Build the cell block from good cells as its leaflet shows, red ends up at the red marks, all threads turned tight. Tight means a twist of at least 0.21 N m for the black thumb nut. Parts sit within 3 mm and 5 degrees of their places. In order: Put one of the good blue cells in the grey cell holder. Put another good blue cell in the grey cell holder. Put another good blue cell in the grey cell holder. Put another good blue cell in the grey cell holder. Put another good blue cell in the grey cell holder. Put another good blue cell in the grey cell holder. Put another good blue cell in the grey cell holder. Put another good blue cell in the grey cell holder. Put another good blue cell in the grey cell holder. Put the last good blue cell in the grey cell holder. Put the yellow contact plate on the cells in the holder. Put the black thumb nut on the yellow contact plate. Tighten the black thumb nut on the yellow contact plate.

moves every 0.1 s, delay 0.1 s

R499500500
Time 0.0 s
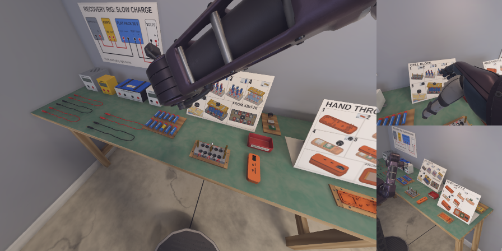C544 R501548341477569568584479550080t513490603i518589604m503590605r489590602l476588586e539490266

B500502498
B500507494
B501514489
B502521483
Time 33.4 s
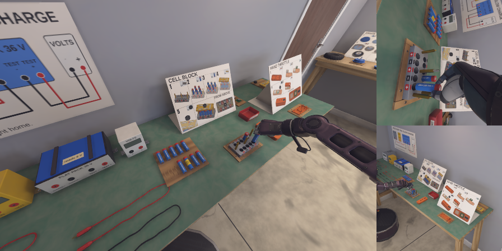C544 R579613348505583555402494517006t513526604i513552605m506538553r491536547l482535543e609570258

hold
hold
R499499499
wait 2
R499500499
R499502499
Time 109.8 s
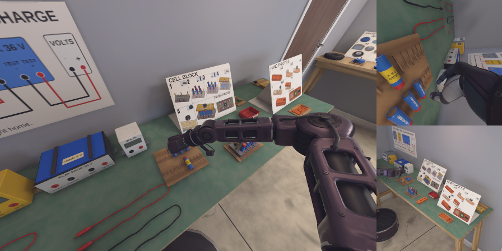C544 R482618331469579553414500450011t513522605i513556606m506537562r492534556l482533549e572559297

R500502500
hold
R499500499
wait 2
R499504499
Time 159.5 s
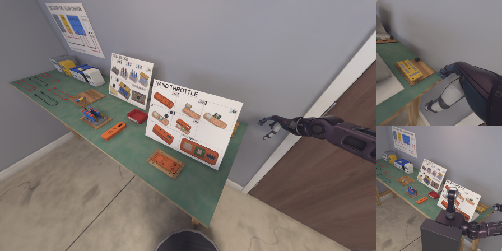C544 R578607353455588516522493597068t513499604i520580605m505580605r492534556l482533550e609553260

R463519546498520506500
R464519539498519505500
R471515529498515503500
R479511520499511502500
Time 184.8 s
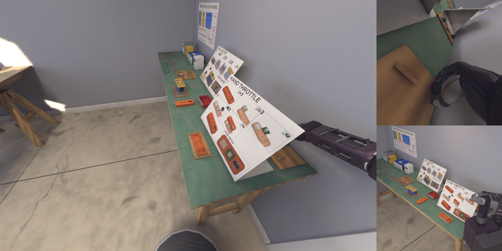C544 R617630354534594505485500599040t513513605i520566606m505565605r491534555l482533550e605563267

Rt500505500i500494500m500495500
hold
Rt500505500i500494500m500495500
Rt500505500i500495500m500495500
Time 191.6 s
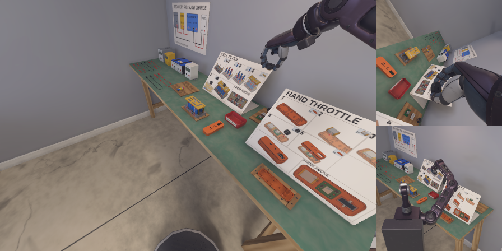C544 R570543366524594525443492582024t512520605i520556606m505557606r492536548l482535543e586525278

Rt501506499l500499502 B529567471
Rt501507499i500497500 B529566472
Rt501510498i500495499m500495498 B528565473
Rt500511497r500501499l500501499 B527563474
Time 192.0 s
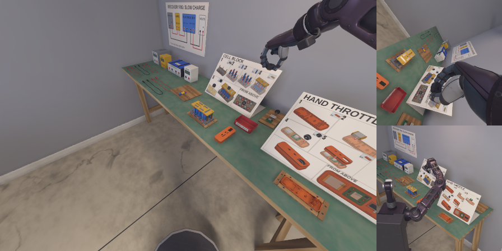C544 R570543366524594525443492582024t513520605i520556606m505557605r492535550l482534545e587525277

Rt500509498r500501498 B526561474
Rt500508498i499496499m500496499l500501498 B524557476
B523555477
Rt501509498 B522551478
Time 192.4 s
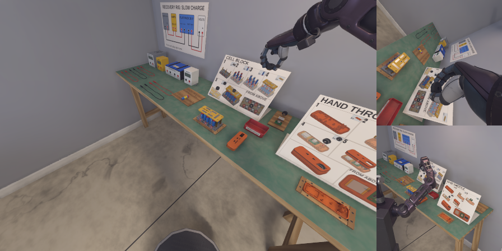C544 R570543365524594525443492582024t512520605i520556605m505557605r492536548l482535544e588525277

Rt501510498m500495498 B520548479
Rt501511498i499495499 B518545481
Rr500500499 B517541483
B515536485
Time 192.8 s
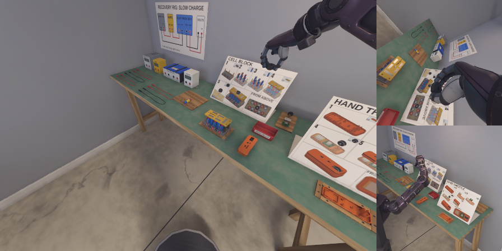C544 R570543365524594525443492582023t512520604i520556605m505557605r492536548l482535543e590525276

Rt501510498 B513532486
Rt501509498i499496499m500496499 B512528488
Rt501508498 B510523490
Rt501507498r500500501 B507518493
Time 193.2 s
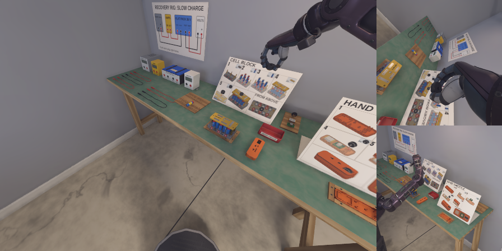C544 R570543365524594525443492582023t513520605i520556606m505557605r492536547l482535543e589525276

Ri500497499l501500501 B505513495
Rt500509499i500496499 B504508496
Rt501513497i500494498m500494498
Rt501517496i499492498m500492497
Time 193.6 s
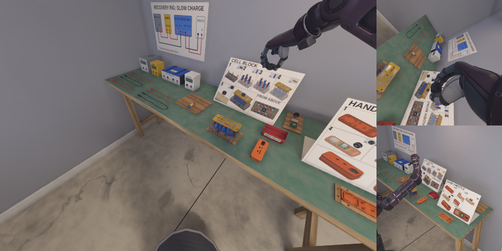C544 R570543365524594525443492582024t513520605i520556605m505557605r492536548l482535544e590525276

Rt501514496i499493498m500493497r499500499l500500499
Rt501512497i499494499m500494498
Rt501511498i499495499r500501499
Rt500510498m500495499
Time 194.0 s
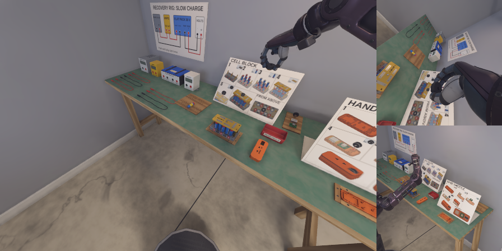C544 R570543366524594525443492582023t513521604i520556605m505557605r491536547l482535543e589525276

Rt500509498i499496499m500496499
Rt500508498i499497499
Rt501506499m500497499r500499501l500500501
Ri500498499r500499502
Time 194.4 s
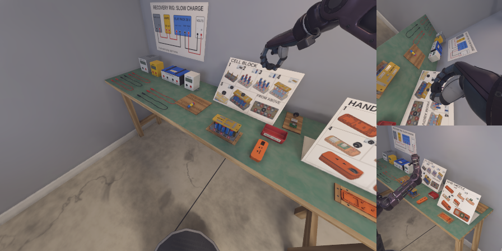C544 R570543366524594525443492582024t512520605i520556605m505557605r492536547l482535543e589525276

Rt501507499i500497500l500499502
R498500499t501510498i499496499m500496498
R496505498t501514496i499493498m500493497l501500500
R493512497501501499500t501515496r500500499l500501499
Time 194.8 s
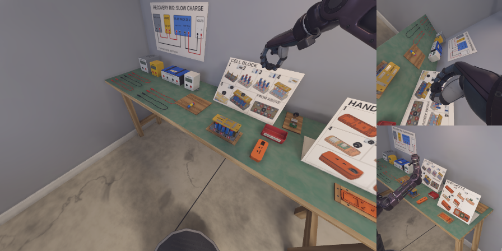C544 R569543366524594525443492582023t513520605i520556605m505557605r492535549l482534545e590526276

R488525495501501498500i499493498m500493498r500501498l500501498
R484538492501499497500
R480551490501495497500
R479558490501490497500e513520496
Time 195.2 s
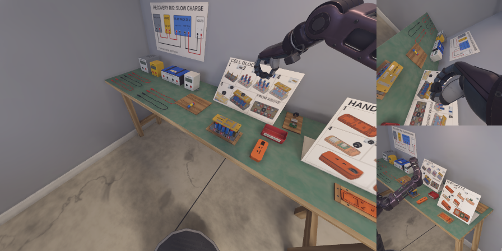C544 R566552364526593526443493582023t513521604i520556605m505557605r492536548l482535543e593528275

R479561494500484498500e510524500
R479563498499479498500e505529507
R479563506497477499500
R479560513496477499500
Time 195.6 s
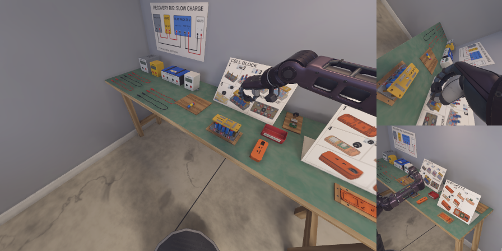C544 R557580362523592532425496566023t513521604i520556605m505557605r492536547l482535543e596541277

R479553519496479499500
R480546521496483499500
R486536516497489500500
R492526509499494500500
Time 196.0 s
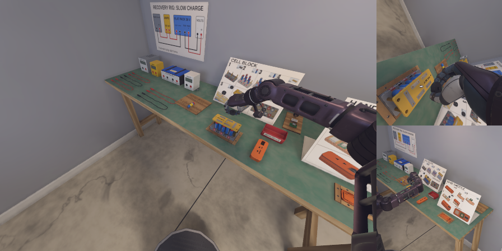C544 R549601370515594531410500544023t513521604i520556605m505557605r492536547l482535543e588555287

R497515503
R498509500
R499504499
R498503499e500498501
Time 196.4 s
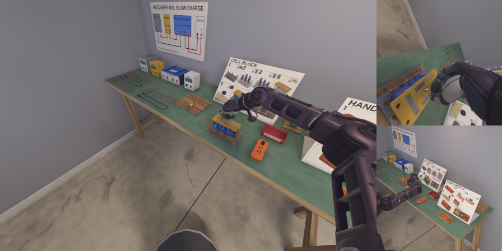C544 R548607371514594531409500541023t513521604i520556605m505557605r492536547l482535543e586558288

hold
hold
hold
hold
R500501499499500500500
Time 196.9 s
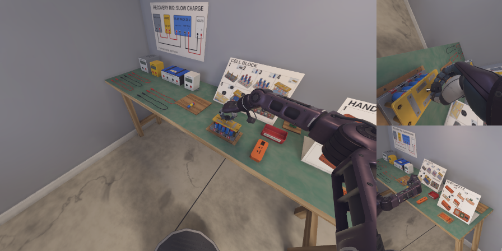C544 R547608371514594531409500541023t513521604i520556605m505557605r492536547l482535543e586558289

R501502499
R500503499
R499502499
R499502499
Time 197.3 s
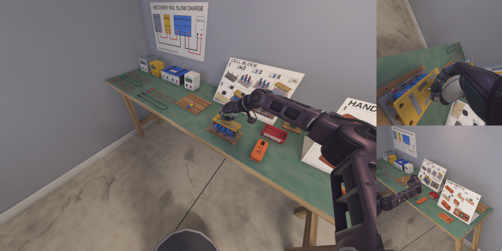C544 R548609371514594531409500541023t513521604i520556605m505557605r492536547l482535543e586558289

R499502499
R499502500
R499502500
R499502499
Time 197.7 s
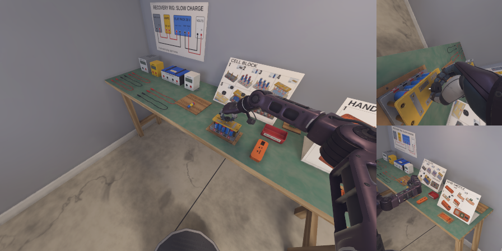C544 R548610371514594531409500541023t513521604i520556605m505557605r492536547l482535543e586559289

R499502499
R499503499
R499502500
hold
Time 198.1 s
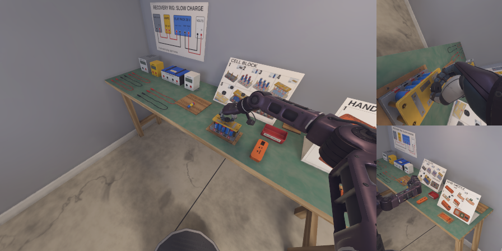C544 R548611371514594531409500541023t513521604i520556605m505557605r492536547l482535543e586560289

hold
R498500500500515499500
R497500501500529499500t501522493i499490497m500489495
R497500501500537500500t502528490i498487496m500486494
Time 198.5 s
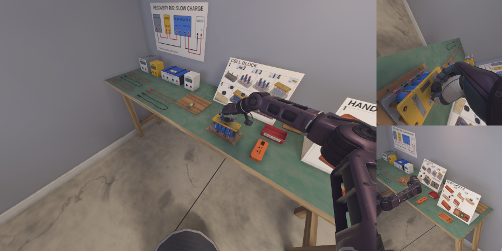C544 R548611371520594527418501557022t512521604i520555605m505557605r492536547l482535543e586555289

R497500501500537501500
R497500502500538501500e485484509
R498500502500538500500t504526491i498489497m499487495
R499500502501539500500t504524491i498490497m499488495
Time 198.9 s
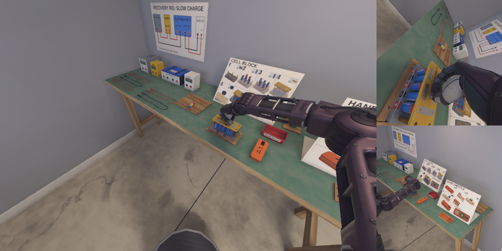C544 R548611372531594514457501590022t511521604i520554605m506557605r492536547l482535543e581549292

R499500502501538500500t504522493i499491498m499489496e476498514
R499500502500538500500t503521494i499491498
R500500502500536500500t502515496i499493498m500492497
R499500501500524500500t500505499i499498499m500497499
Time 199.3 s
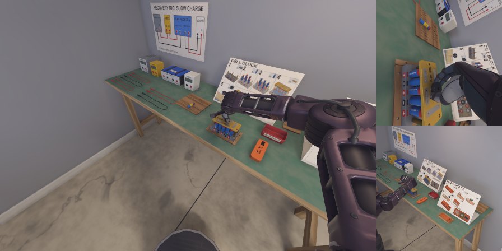C544 R548611372533594497507500600022t512521605i521555605m505557605r492536547l482535543e571549298

R499500500500510499500t500499500i499501500m500501500
Rt500497500i500503500m500503500
Rt500496500i500505500m500505500
Rt501494500i500509500m500508500r500498502l501498502
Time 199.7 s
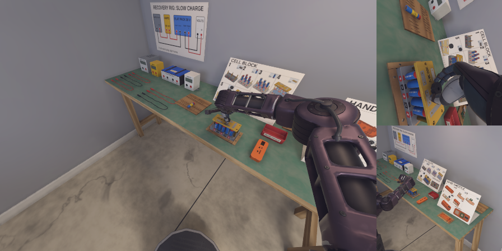C544 R548611372534594494516500599029t512517605i520558605m505560605r492536547l482535543e568549299

Rt501496500i500507500m500505500r500499503l501498503
Rt501498500i500503500m500502500r500498506l500499505
R499499499500497501500l500500503
R500499498500486504500t500501500r500500503l500500502
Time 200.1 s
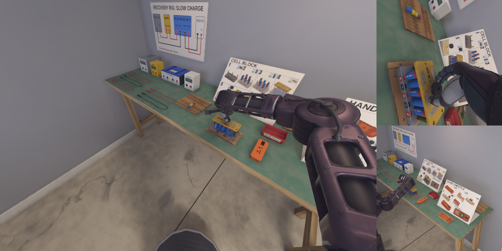C544 R548611372533594495515500599038t512514605i520564605m505565605r492534553l482533547e569549299

R500499497500473507500r500500502l500500501e529499486
R501499497499463510500l500500501
R501500497498458511500r500500502l500500501
R502500498496458511500l500500501
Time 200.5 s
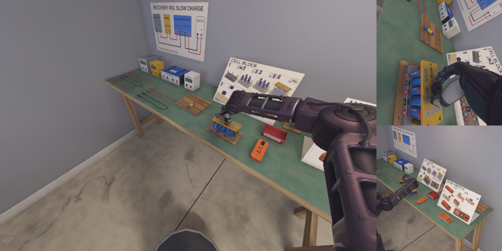C544 R548612372522597505470502595037t512515605i520564605m505564605r492534555l482533549e580551293

R502499500496461510500
R501498501495464509500l500500501
R500499500495466508500
R500499500494468506500
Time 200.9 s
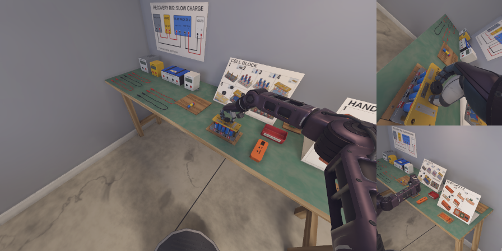C544 R548612372506600505427502568037t512515605i520564605m505564605r492534556l482533550e581560292

R500500500494470505500t500504500i500496500m500497500
R499500499496479504500t500505500i500495500m500495500
R498500499t500505500i500495500m500495500
R499499499500498500500t500505500i500495500m500495500
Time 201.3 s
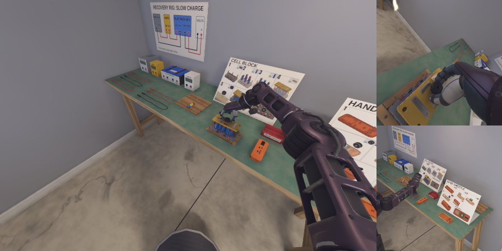C544 R549612372500600500410500545029t513518605i520559605m505560605r492534556l482533550e571564298

Rt500503500i500499500m500499500
R499499499500500499500t501515496i499494498m500495498r500500498l501500499
Rt503527490i498488496m500489495l501500498
Rt503528489i498486496m500488495r500500497
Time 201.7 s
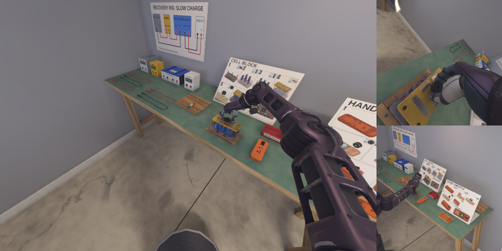C544 R549612372500600500410500544023t512522604i520557605m505557604r492534554l482533549e570564298

Rt503528489i498485495m500487495l500500498
Rt503526490i498485496r499500498l500500498
Rt503523491i498486496m499489496r499500498
Rt503520493i499489497m499491497r500500498l500500498
Rt502517495i499491498m499493498r500500498
Rt502515496i499493498m500494499r500500498l500501498
Rt502513497m500495499r500500498
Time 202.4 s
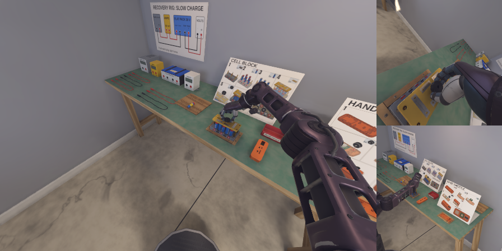C544 R548612372500600500410500544023t512521604i520557605m505557605r492534550l482534545e570564298

Rt502511498i499494499m500496499r500501498l500501498
R498499499t502510498i499495499
Rm500497499r500501499l500501499
Rt501510498r500501499
Rt501509498i499496499m500498499
R499499499500506500500r500501499
R499499500500521499500t502510498
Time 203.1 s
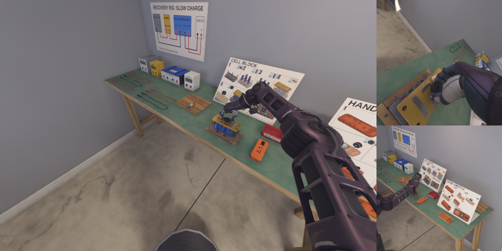C544 R548612372500600500411500545024t512520605i520557605m505557605r492535547l482535543e571564297

R499499499500534499500t502512497i499495499m500497499
R499498499501541500500t502514497i499494499m500495499e532481481
R499499499501543501500t502514496i499493498
R498499499500544501500t502515496i499491498m500494498
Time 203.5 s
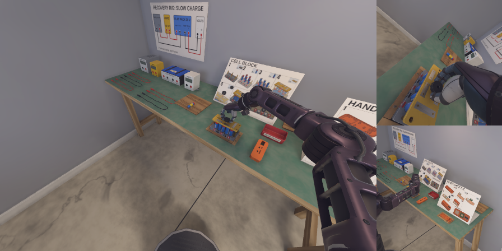C544 R548612372502600500440501580023t512521605i520558605m505557605r492536547l482535543e583557291

R498499499500544501500t502513497i499492498
R498499499500545501500
R498499499500547501500t502512497
R498499499500552500500t503511497i499493498m500495498
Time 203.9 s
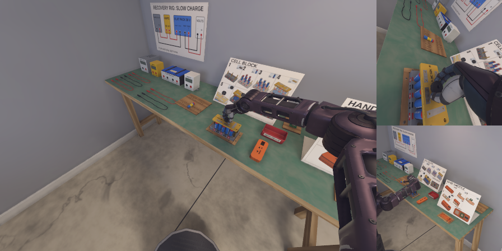C544 R548612372500600499497501600023t512521605i520557605m505557605r492536547l482535543e580549292

R498499499500557499500m500495499
R499499499500559499500
R498499499500554500500t502507498i499496499m500497499e454499520
R498499498500536500500t500502500i500499500m500499500
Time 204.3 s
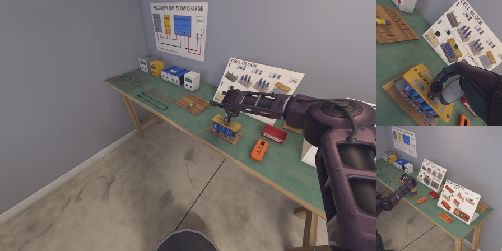C544 R548612372500600500559500580023t512521604i520557605m505557605r492536547l482535543e571549298

R498499498500512499500t500499500i500502500m500502500
R499499499499480500500t500497500i500504500m500504500
R499499499499456500500t500494500i500506500m500506500r500500501l500500501e534493485
R500499498500444500500t500495500m500506500r500500503l500498502
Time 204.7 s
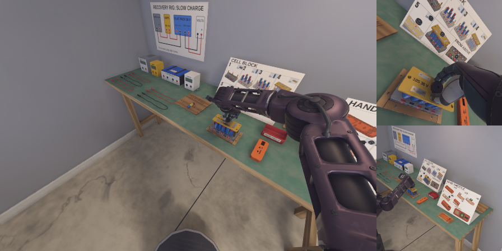C544 R549612372500600500568500573029t512518604i520560605m505560605r492536547l482535543e569547298

R499499498500442500500t501497500m500503500r500499503l501497503
R499499499500445500500i499501500r500498505l500499503e530507484
R499499500500450500500r500499503l500500503
R499499500500454501500r500500503l500500502
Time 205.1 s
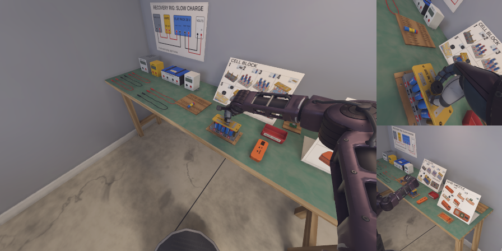C544 R548612372501600499498501600037t513515604i520564605m505565605r492534552l482533546e581548292

R500499500500456501500r500500502
R500499500500458501500l500500501
R500499500500456500500r500500502l500500501e488535507
R499500500500453500500r500500502l501500502
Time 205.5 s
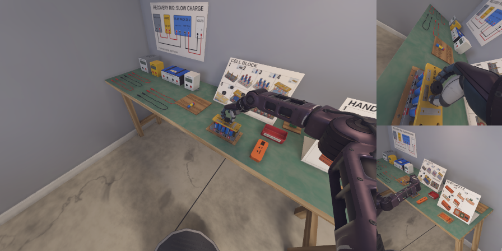C544 R548611372501600499442501581037t513515604i520564605m505565605r492534554l482533548e581560292

R499502499500460500500t500505500i500495500m500495500
R497500499501474501500
R498499498t500505500i500495500m500495500
R499499498500500500500t500501500i500496500m500495500
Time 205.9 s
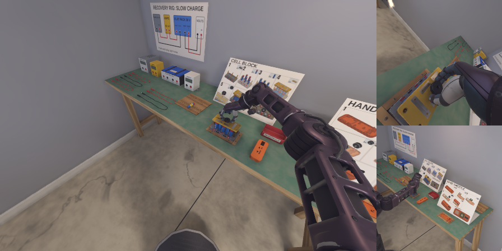C544 R548612372500600500411500546029t513518605i520560605m505560605r492534556l482533550e571565297

R500499499500514499500t501510498i500495499m500496499r500500499l500500499
R500499500500532499500t502526491i499487496m500488495r500500497l500500498e534492483
R500499499500544499500t504538482i498481493m499482491
R499499498501546500500t504534485i498483494m499484493l500500498
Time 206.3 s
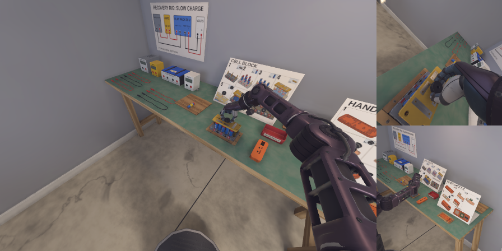C544 R549612372501600499422501562023t513521604i520556605m505557605r492534555l482533549e578563294

R498498499501546501500t504530488i497484495r500500498l500500498
R498498499501545501500t504526490i497487496m500487495r500500498
R498499499500545501500t504520493i497490497m500490496r500500498l501501498e494486504
R498499499500547500500t504514496i498493498m500493498r500500498
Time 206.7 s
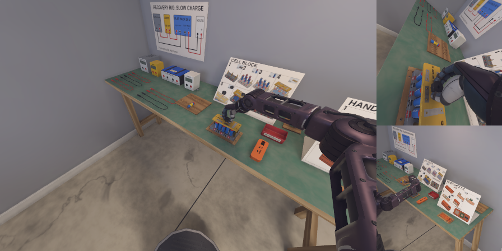C544 R548612372501600500481500598022t511522604i520556605m505557605r492534552l482533546e583553291

R498499499500553500500t503509498i499495499m500495499r499500498l500500498
R498499499500557500500t503507499i499495499m500495499r499500498l500500498e467494519
R498500499500559500500i499495499m500495499r500500498e455489522
R498500499500554499500t501505499i499496499m500496499e449487521
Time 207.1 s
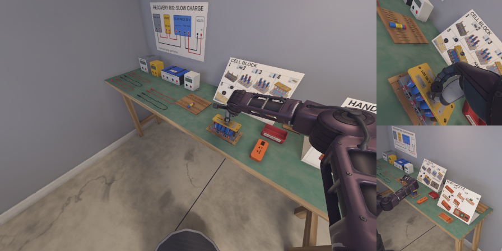C544 R548612372500600500551500586023t512521604i520557605m505558605r491534549l482534544e571550297

R498499499500536499500t500502500i500499500m500499500r500500501l500500501
R498499499499511500500t500499500i500502500m500502500
R499500498499480500500t501497500i500504500m500504500
R500499498500456500500t501493500i500507500m500506500r500500501l500500501e535492485
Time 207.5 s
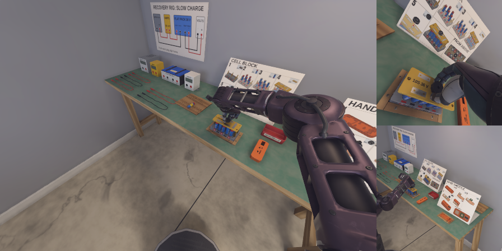C544 R549612372500600500578500562026t512520605i520559605m505560606r492534550l482534545e565548300

R500499498500443500500i500505500r500500503l500499503
R499499499500442500500t500496500m500502500r500500504
R499499499500445500500t500499500l500500503
R499499500500450501500l500500502
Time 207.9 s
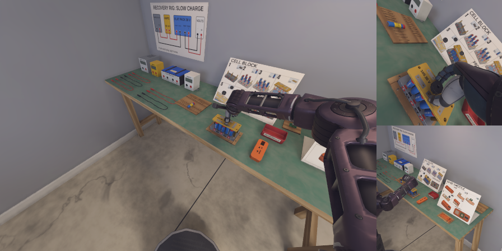C544 R548612372501600499516500599038t512514605i520564605m505565606r492534553l482533547e580548293

R499498500500454501500r500500502
R499499500500455500500l500500501
R499499500501456500500l501500501
R500500500500454501500e486533509
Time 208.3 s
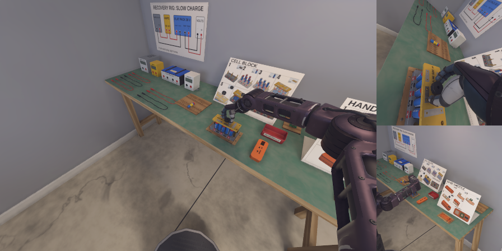C544 R548612372501600499453501588038t512514605i520564605m505565606r492534555l482533549e583557291

R500500500500452500500t500501500i500499500m500498500
R499501499500460501500t500505500i500495500m500494500
R497500499501476500500
R498499498501490500500t500505500i500495500m500494500
